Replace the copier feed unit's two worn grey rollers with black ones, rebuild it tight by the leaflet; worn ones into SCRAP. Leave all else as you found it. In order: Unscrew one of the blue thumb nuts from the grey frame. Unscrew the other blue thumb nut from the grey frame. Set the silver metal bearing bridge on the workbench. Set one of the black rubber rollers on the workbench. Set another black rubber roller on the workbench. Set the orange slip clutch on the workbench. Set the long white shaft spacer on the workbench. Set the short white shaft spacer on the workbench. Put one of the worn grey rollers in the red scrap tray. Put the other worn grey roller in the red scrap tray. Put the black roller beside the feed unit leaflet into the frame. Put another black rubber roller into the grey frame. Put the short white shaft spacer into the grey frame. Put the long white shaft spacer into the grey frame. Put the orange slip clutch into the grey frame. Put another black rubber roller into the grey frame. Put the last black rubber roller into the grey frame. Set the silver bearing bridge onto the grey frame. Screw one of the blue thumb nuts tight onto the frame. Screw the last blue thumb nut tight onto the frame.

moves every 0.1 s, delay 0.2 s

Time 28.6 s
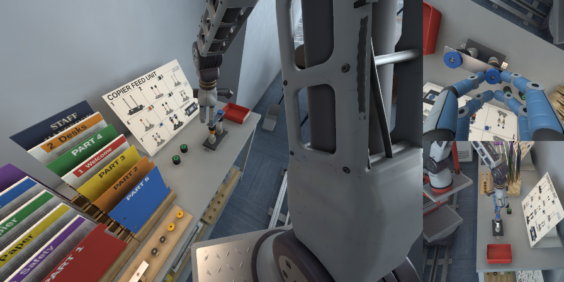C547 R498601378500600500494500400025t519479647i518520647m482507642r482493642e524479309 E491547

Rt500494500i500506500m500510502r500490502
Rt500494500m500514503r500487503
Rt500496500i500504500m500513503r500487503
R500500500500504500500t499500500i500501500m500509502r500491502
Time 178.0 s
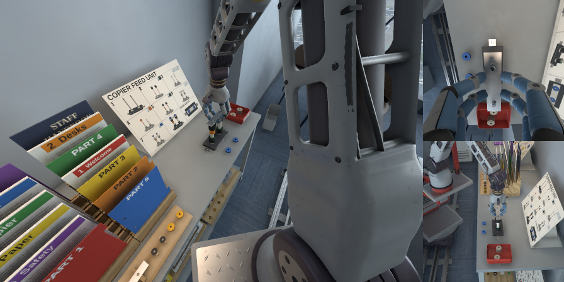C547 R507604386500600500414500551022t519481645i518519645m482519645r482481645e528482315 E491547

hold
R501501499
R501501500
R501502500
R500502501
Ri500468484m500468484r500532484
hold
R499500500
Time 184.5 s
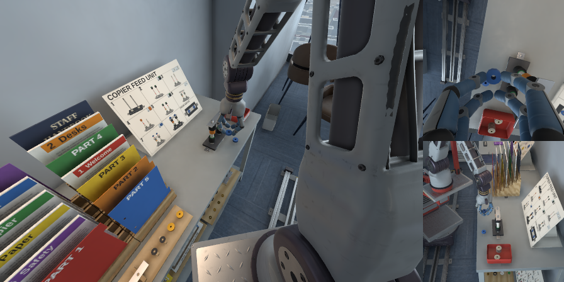C547 R519603372500600500400500508022t519482647i518520646m482511644r482489644e534474304 E491547

R469469511500446500500m500502501
R465488513500446500500t500505499i500493498m500499500r500501500
R465507513500447500500t500506498i500491497m500496499r500504499
R474521509500454499500
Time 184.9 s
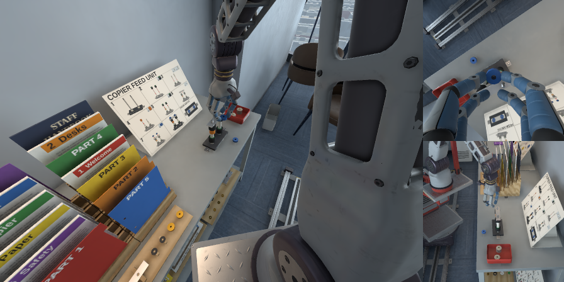C547 R508589376500600501425500434023t519482647i518520647m482515645r482485645e530473302 E491547

R486522503500464500500t500506498
R494515500500479500500t500505498i500493498m500501500r500499500
Rt500504499i500495499m500502501r500498501
R500501500t500503499m500503501r500497501
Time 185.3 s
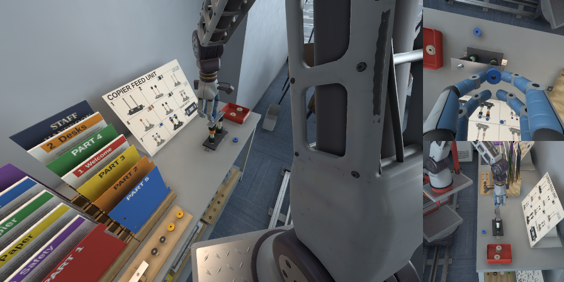C547 R498597379500600500479500402022t519482647i518520647m482512644r482489645e525478308 E491547

Ri500496499m500503501r500497501
Rt500503499i500496499m500503501r500497501
R501501500
R501503501
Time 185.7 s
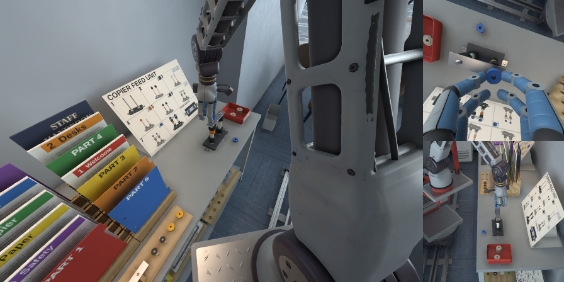C547 R498597379500600500479500402023t519482647i518520647m482515646r482485646e525478308 E491547

R500506501
R500508501t500504499i500493498m500498499r500502499
R500508500t500509497i500486496m500491497r500509497
R500507500t500514494i500479492m500484493r500516493
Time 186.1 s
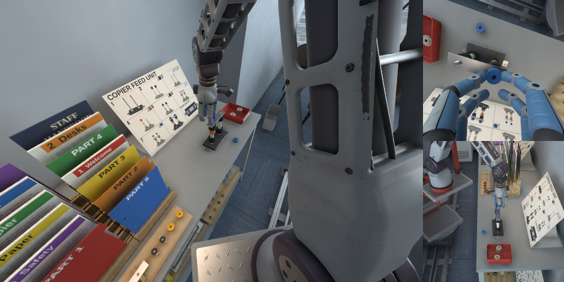C547 R498599379500600500479500402023t519482647i518520647m482516646r482484646e525479309 E491547

Rt500516493i500476490m500483492r500517492
R500502500t500514495i500479492m500491496r500510496
Rt500512495i500481493m500495498r500505498
Rt500511496i500482494m500497499r500503499
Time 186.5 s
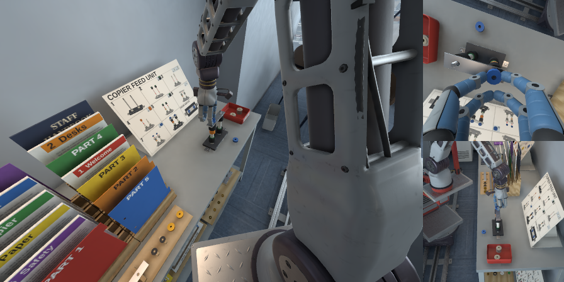C547 R498601379500600500479500402021t518483646i518519647m482506642r482494642e524479310 E491547

R501501500500504500500t500510496i500484494m500498499r500502499
R502501503500525501500i500485495m500499500r500501500
R504501506500547501500t500509497i500486495
R506502507500558501500t500510496i500485495
R507501506500560500500r500502499
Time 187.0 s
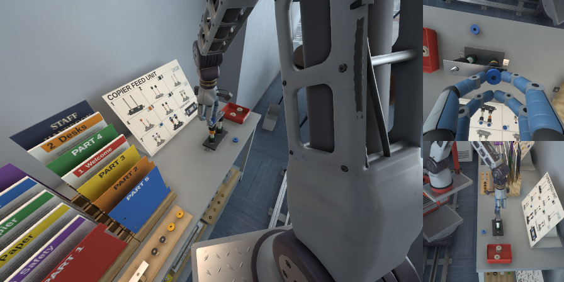C547 R499601381500600500447500415021t518483646i518519647m482507643r482493643e525479311 E491547

R508501505500560500500i500486495
R509501503500560501500
R509501501500561501500
R509501499500561501500i500484495m500497499
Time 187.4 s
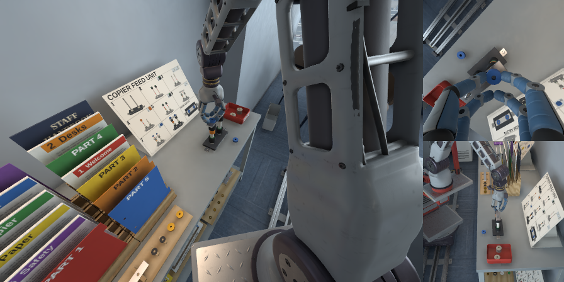C547 R503601383500600500400500498021t518483646i518520646m482507643r482493643e526480312 E491547

R508501497500560501500t500511497r500503499
R507501495500560500500t500512496i500483494m500496498r500504498
R506501494499561500500
R505501493500561501500t500511496i500485495m500497499r500502499
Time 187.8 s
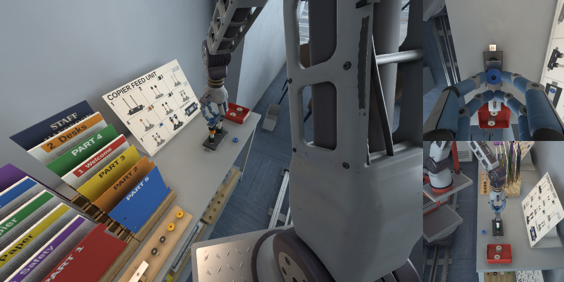C547 R506601381500600500427500568021t518482647i518519646m482507643r482493643e528479311 E491547

R503501492500561501500i500486495m500499499r500501499
R501501491500560500500t500510497i500487496
R499501492500560500500m500499500r500501500
R497501492500560500500
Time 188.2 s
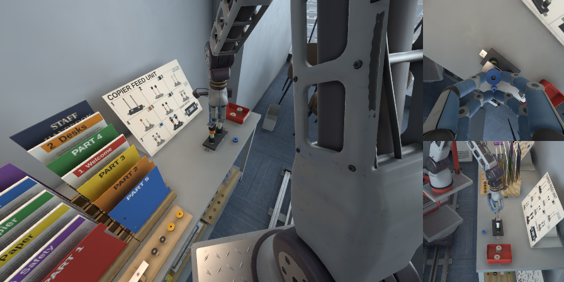C547 R507601377500600500518500598021t518482647i518519646m482507642r482493642e529477309 E491547

R495501492500561501500t501511496
R494501494500561500500
R493501495499560500500t500510497i499489497m500501500r500500499
R492501497499560501500t500509497i499491497r500499500
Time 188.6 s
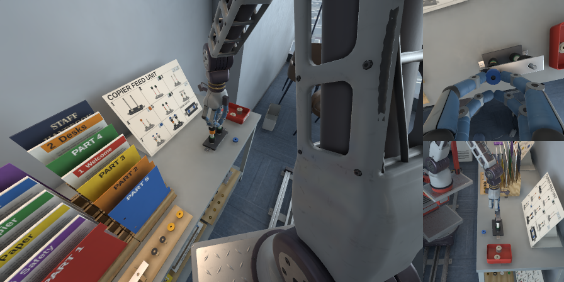C547 R505601375500600500582500557021t519482647i518518646m482507643r482493643e528476307 E491547

R491501499500561501500t500508497i499491497m500502500r500498500
R491501501500561500500t500506498i499494498
R492501503499560500500t500502499i500498499m500500501r500500501
R493501504499556500500t500499500i500501500m500499500r500501500
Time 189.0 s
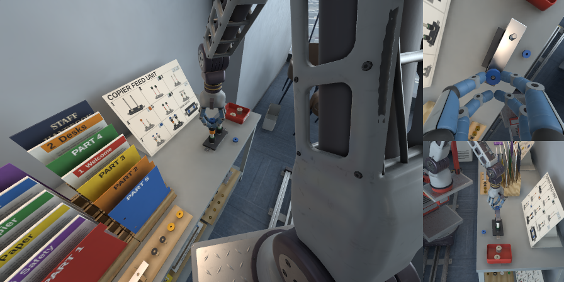C547 R501601374500600500593500462022t518481647i518519647m482509643r482491643e526476306 E491547

R496501503499536500500m500499500r500501500
R499501501500514500500i500501500m500501499r500499499
Rt500499500i500501500m500502500
Rt500498500i500503500m500504500r500496500
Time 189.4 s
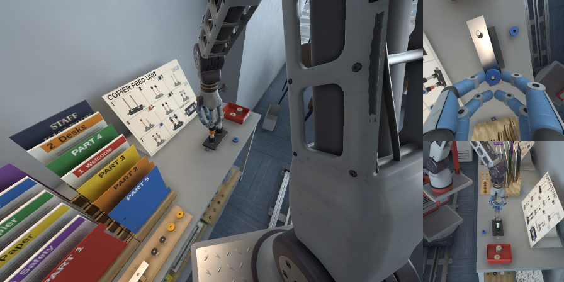C547 R499601375500600500568500427025t518479647i518520647m482508643r482492643e525477307 E491547

Rt500494499i500506500m500511502r500489502
Rt500494499m500513502r500487503
Rt500497500i500503500m500511503r500488503
R500500500500496500500t500501500m500507502
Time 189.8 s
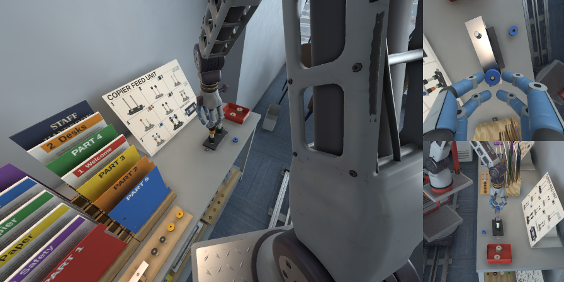C547 R500602375500600500568500427036t518473646i518525647m482519645r482481645e525477307 E491547

R503498498500475500500m500504501r500496501
R506497496500453500500
R508497496500443500500m500502500
R509499498501440499500r500499500
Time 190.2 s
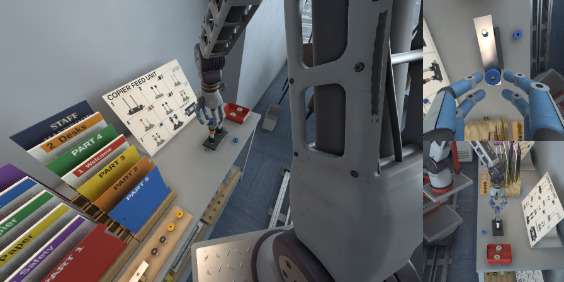C547 R501601374500600500589500455035t518475647i518525647m482524646r482476646e526477306 E491547

R509500500501440499500
R508500502500440499500
R508500504500440500500
R507500506500440500500
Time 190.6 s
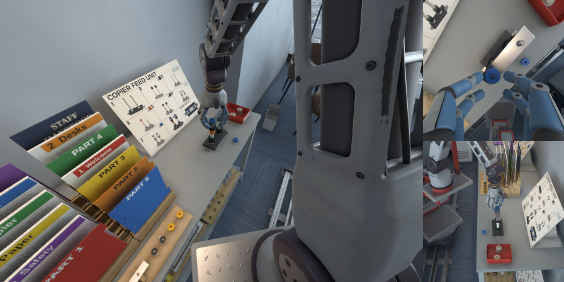C547 R504601374500600500592500540034t518475647i518525647m482525646r482475646e528476306 E491547

R506500508500440499500
R504500508500440499500
R502500509501440500500
R500500509501440500500
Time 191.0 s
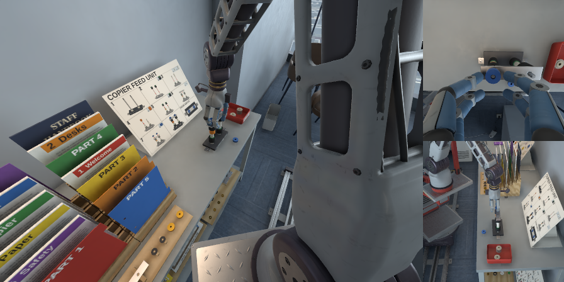C547 R507601377500600500516500599034t518475647i518525647m482525646r482475646e529477308 E491547

R498500509500440499500
R496500508500440499500
R494500507500440500500
R493500506500440500500
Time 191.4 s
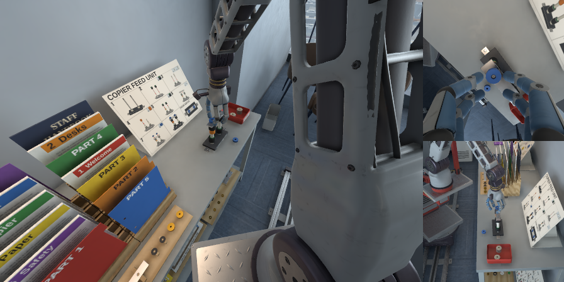C547 R506601381500600500442500582034t518475647i518525647m482525646r482475646e528478310 E491547

R492501504501441499500
R491501502501441499500
R491501500500440500500
R492501499500441500500t500502500i500498500m500499500r500501500
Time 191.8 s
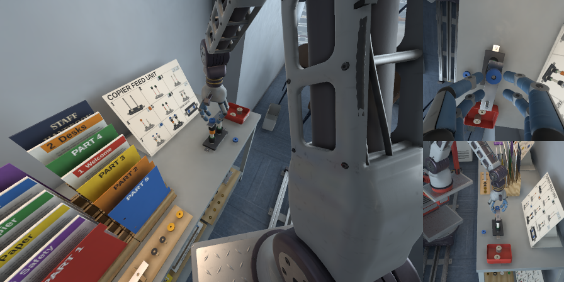C547 R503601382500600500400500508034t518475647i518525647m482525646r482475646e526479311 E491547

R493500498501450500500t500505500i500495500m500496500r500504500
R494500497501461500500
R497500498500475499500t500505500i500495500m500496500r500504500
R499500499500487499500t500505500i500495500m500496500r500504500
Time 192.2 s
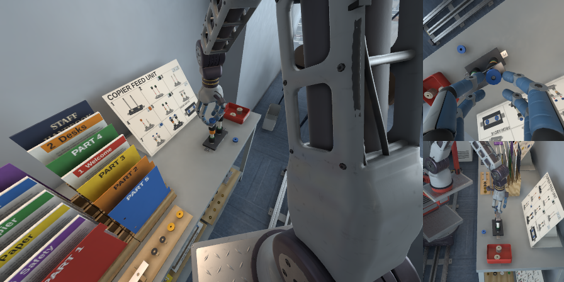C547 R500601382500600500424500435026t518479647i518521647m482522646r482478646e525480311 E491547

Ri500498500m500496500r500504500
Rt501500500i500500499m500496501r500504501
Rt500508497i500489496m500492497r500508497
Rt500520491i500472487m500476488r500524488
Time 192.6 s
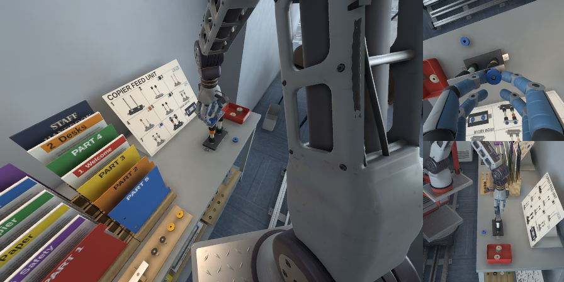C547 R500601381500600500429501430024t518481647i518521647m482518646r482482646e525480311 E491547

R500500500500504500500t500527486i500462480m500467481r500532481
R503500502500525501500t500524488i500466483m500477487r500523487
R506500503500547501500t500523490i500469486m500485493r500515493
R508500503499558501500t500521491i500471487m500487494r500513494
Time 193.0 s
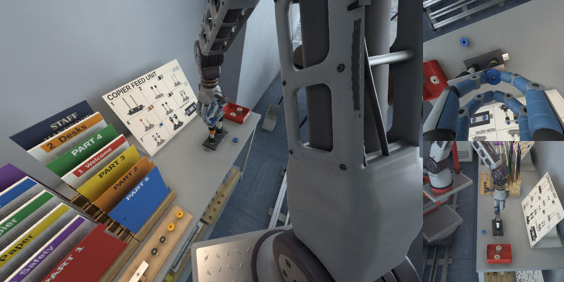C547 R500601382500600500419500441020t518483646i518518646m482505641r482495641e525480311 E491547

R509500501499560501500t500520492i500472488m500489495r500512495
R509500499499560500500t500519492i500474489m500490495r500510495
R509500498500560500500t500517493i500476490m500491496r500509496
R508500496500560500500t500516494i500477491m500493497r500507497
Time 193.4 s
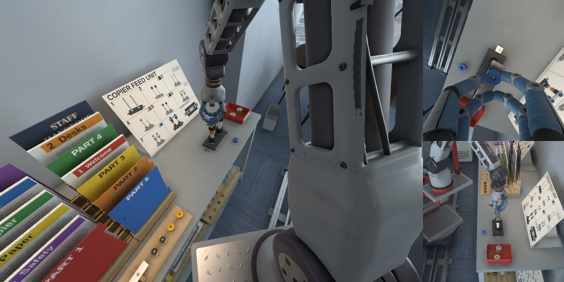C547 R504601382500600500403500523020t518483646i518519646m482506641r482495642e527480312 E491547

R507500494500560501500t500514494i500479492m500495498r500505498
R505500493500560501500t500514495i500480493m500496499r500504499
R504500492500560500500t500513495i500482493m500497499r500503499
R502500492499560500500t500512496i500483494m500498499r500502499
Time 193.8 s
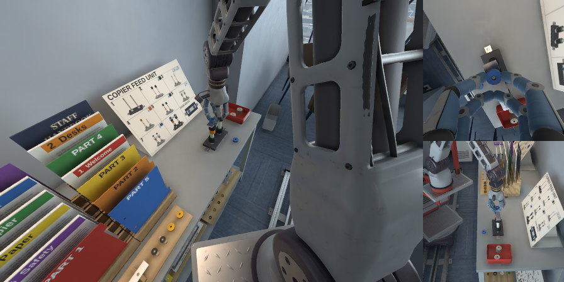C547 R507601379500600500467500594021t518483647i518519647m482506642r482494642e528478310 E491547

R500500491499560501500t500511496i500484494m500499499r500501499
R498500491500560501500i500485495r500501500
R496500492500560500500t500510496i500486495m500501500r500499500
R495500493499560500500
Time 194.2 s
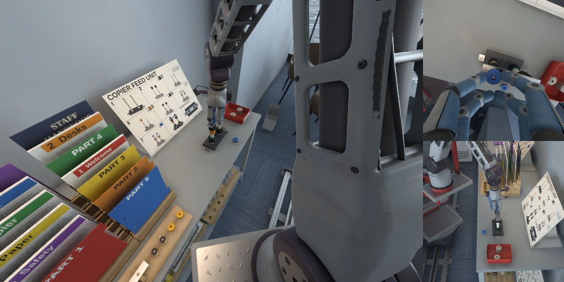C547 R506601376500600500542500591021t518482647i518519647m482507642r482493642e529477307 E491547

R494500494500561501500
R492500496500561501500t500512495i500485495m500498499r500502499
R492500498499560500500t500514494i500483494m500495498r500505498
R491500500499560500500t500515494
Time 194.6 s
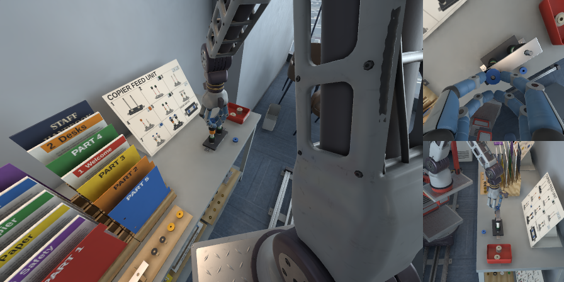C547 R504601374500600500597500524021t518481647i518518646m482508642r482492642e527476306 E491547

R491500502500560500500t500512496i500487496
R492500504500560501500t500504499i500496499m500499500r500501500
R494500505500556501500t500499500i500501500m500501500r500499500
R496500503500536500500m500502500r500498500
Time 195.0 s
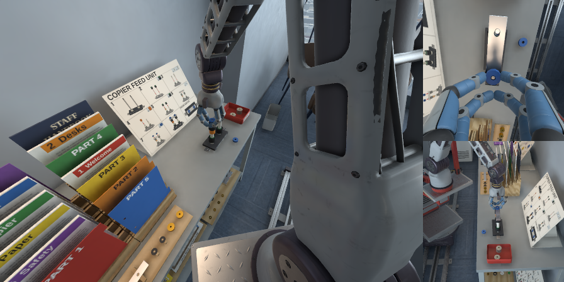C547 R500601375500600500574500432022t518481647i518519647m482507642r482493642e526477307 E491547

R499501501500514500500t500499500i500501500m500502500r500498500
Rm500502500r500498500
R500500500t500497499i500503499m500504500r500496500
Rt500494500i500506500m500510502r500490502
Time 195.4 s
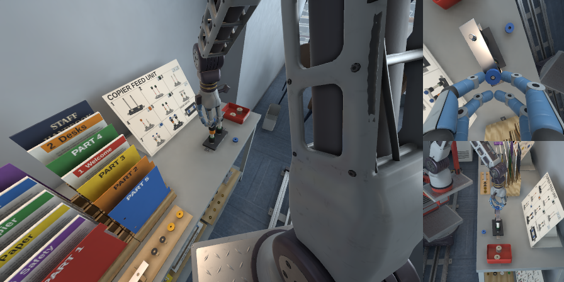C547 R499601376500600501557500418026t518479647i518520647m482509642r482491642e525477308 E491547

Rt501494499m500512503r500488503
Rt501498500i500503500m500511503r500488503
R500500499500496500500m500508503
R503499497500477500500r500495502
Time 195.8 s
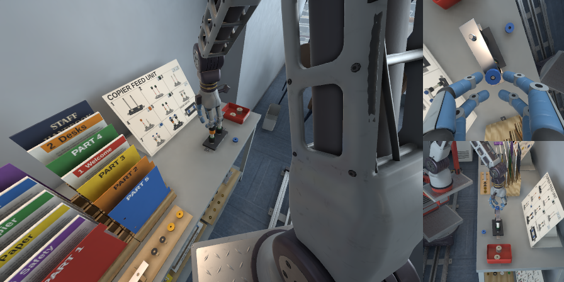C547 R499601376500600500557500418036t519473646i518525647m482520645r482480645e525477307 E491547

R505498495500456499500m500503501r500497501
R507499496500445499500
R508500497500443500500
R509500499500443500500
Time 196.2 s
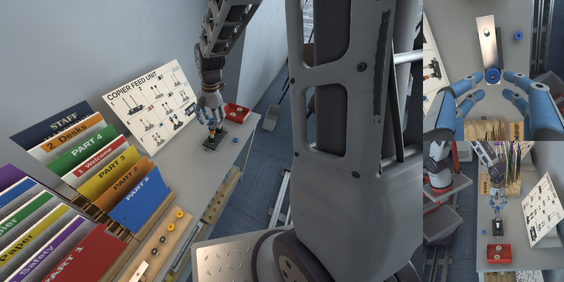C547 R501601374500600500591500459035t519474647i518525646m482524647r482476646e526477306 E491547

R509499500500443499500
R508500502500443499500
R508500504500444500500
R507500506500444500500
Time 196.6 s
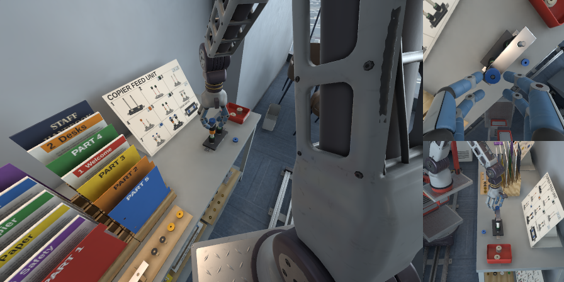C547 R505601374500600500586500550035t519475647i518525646m482525647r482475646e528476306 E491547

R506500507501443500500
R503500508501443500500
R502500508500443499500
R501500508500443499500
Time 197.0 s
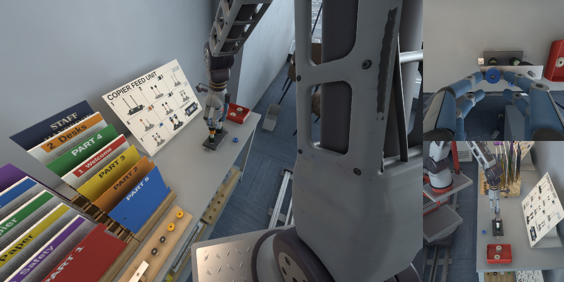C547 R507601377500600500531500595035t519475647i518525646m482525647r482475646e529477308 E491547

R499500508500443500500
R497500508501443500500
R495500508501443499500
R494500506500444499500
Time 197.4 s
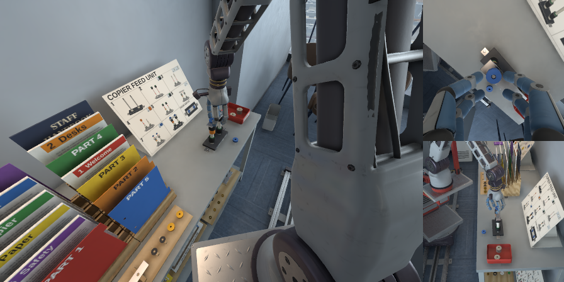C547 R506601381500600500441500581035t519475647i518525646m482525647r482475646e528478310 E491547

R493500505500444500500
R492501503500443500500
R491501501501443499500
R491501499501443499500
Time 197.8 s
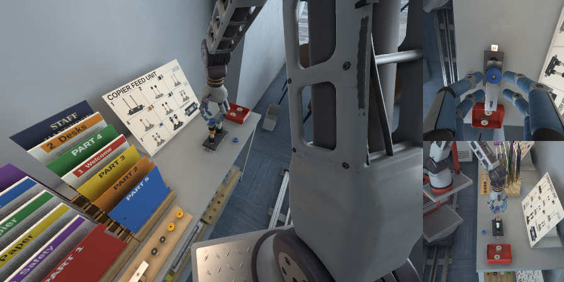C547 R503601382500600500400500510035t519475647i518525646m482525647r482475646e527479312 E491547

R492501498500445500500t500502500i500499500m500498500r500501500
R493501498500452500500t500505500i500495500m500495500r500505500
R495500497500462500500
R497500497500475500500t500505500i500495500m500495500
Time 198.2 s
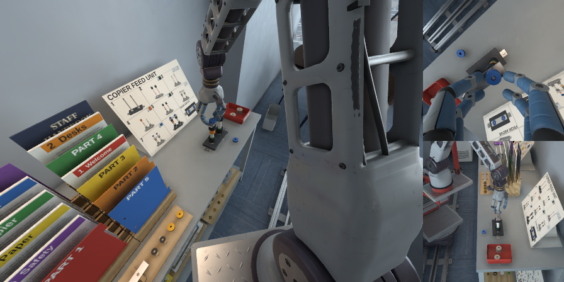C547 R500601382500600500420500439030t519478647i518523646m482522647r482477646e525480312 E491547

R499500499500487500500t500505500i500495500m500495500r500505500
Ri500495500
R500500500t500512495i500482493m500483493r500517493
R500500500500500500500t500524488i500465482m500468482r500532483
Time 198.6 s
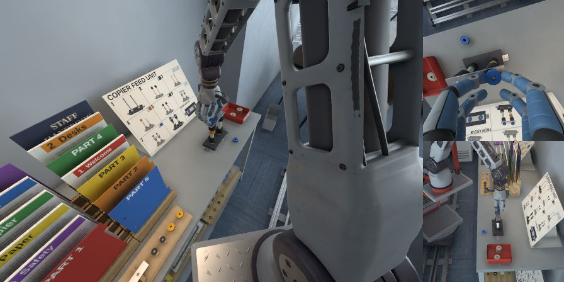C547 R499601381500600500432500426023t519481647i518520647m482517647r482482646e525480311 E491547

Rt500527486i500462478m500467480r500533480
R500500500500504500500t499521490i500469484m500483491r500517491
R503499502500525500500t499521491i500470486m500484493r500515493
R506499504500547500500t500520492i500472487m500486494r500513494
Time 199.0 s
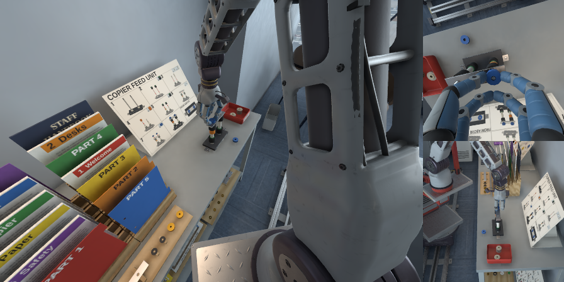C547 R499602381500600500431500428020t519483646i518518646m482505641r482495641e525480311 E491547

R508500504500558500500t500518492i500473488m500487494r500513494
R509500502500560501500t500517493i500475489m500489495r500511495
R509499500499560501500t500515494i500478491m500492496r500509496
R509499498499560501500t500514495i500479492m500493497r500507497
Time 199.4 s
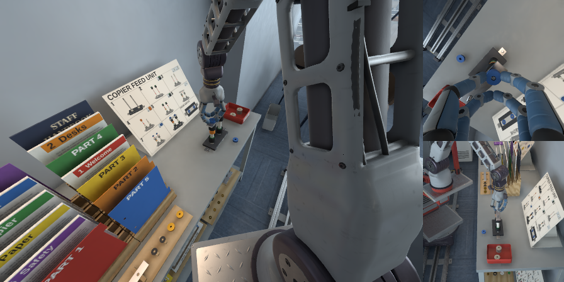C547 R503602382500600500400500496020t518483646i518518646m482505642r482494642e526480312 E491547

R508500497500560500500t500513496i500481493m500494498r500506498
R507500495500560500500t500512495i500482493m500496498r500505498
R506500493499560500500t500511496i500483494m500497499r500504499
R505500492499560501500t500510496i499486495m500499499r500502499
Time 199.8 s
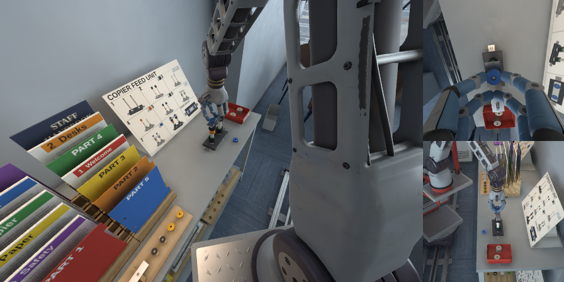C547 R506601381500600500434500575021t518482647i518519647m482505643r482493643e528479311 E491547

R503500491500560501500t500508497i499487496m500500499r500501500
R501500491500560500500i499488496m500501500r500499500
R499500491500560500500t500507497i499488496
R497500492499560501500t500509497i499487496m500499500
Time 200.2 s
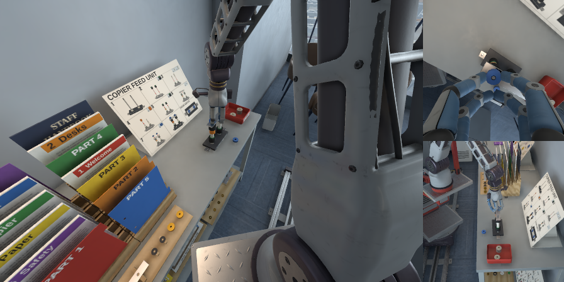C547 R507602377500600500527500596021t518482647i518519647m482507643r482492643e529477308 E491547

R495500493499560501500t500510496i499486495m500497499r500503499
R494500494499560500500t500512496i499484494m500495498r500505498
R493500495500561500500i499484494
R492500497500561500500i499485495
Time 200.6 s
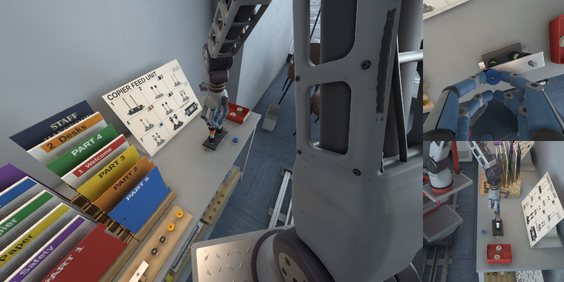C547 R504602374500600500592500540021t518481647i518518647m482506643r482493643e528476307 E491547

R491500499500560501500t500511496i499486495m500498499r500502499
R491500501500560501500t500509497i499490496
R492500503499560500500t500503499i500496499m500499500r500501500
R493500504499556500500t500499500i500501500m500501500r500499500
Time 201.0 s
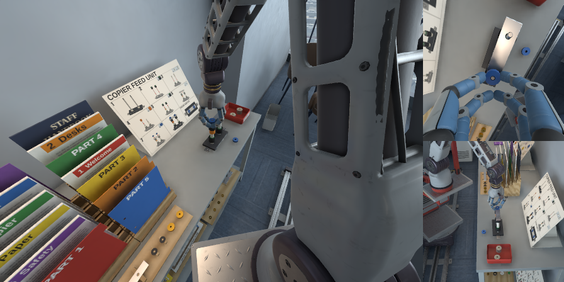C547 R501602374500600500593501464021t518481647i518518647m482506643r482493643e526477307 E491547

R496500503500536500500
R498500501t500499500m500501500r500499500
R499500500500502500500t500499500i500501500m500501500r500499500
R500500500t500497500i500503500m500503500r500497500
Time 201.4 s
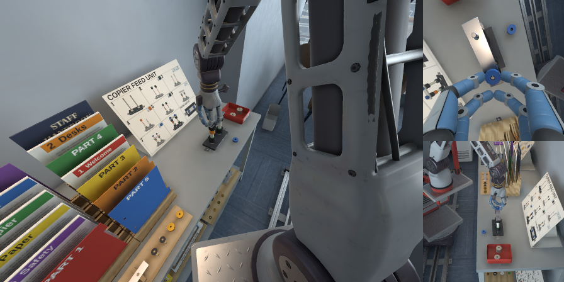C547 R499602375500600500562500421025t518479647i518520647m482508643r482492643e525477308 E491547

Rt500494500i500507500m500511502r500489502
Ri500506500m500514503r500487503
Rt500498500i500503500m500513503r500488503
R500500500500498500500m500509502r500492502
R503499498500478500500t500502499
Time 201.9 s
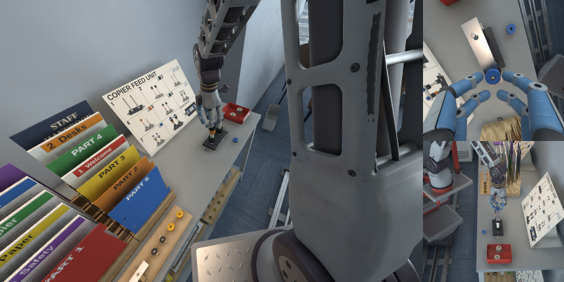C547 R499602375500600500562500421037t518473647i518526647m482520645r482480646e525477308 E491547

R506498495500455500500
R508498495500443500500r500498500
R508499497500441500500m500501500
R509500500501440500500
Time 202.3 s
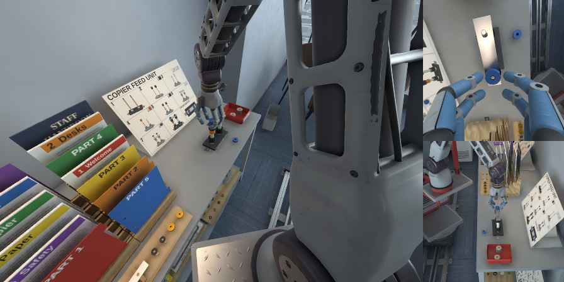C547 R501601374500600500594500465034t518475646i518525647m482524646r482476646e526477306 E491547

R509500501501440499500
R509500503500440499500
R508500505500440499500
R506500506500440500500
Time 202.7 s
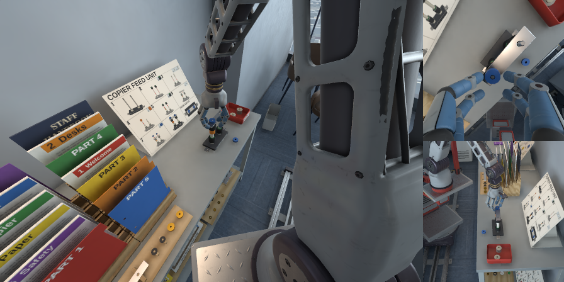C547 R504601374500600500592500540034t518475646i518525647m482525646r482475646e528476306 E491547

R504500507500440500500
R503500509500441499500
R501500510501441499500
R499500509501440500500
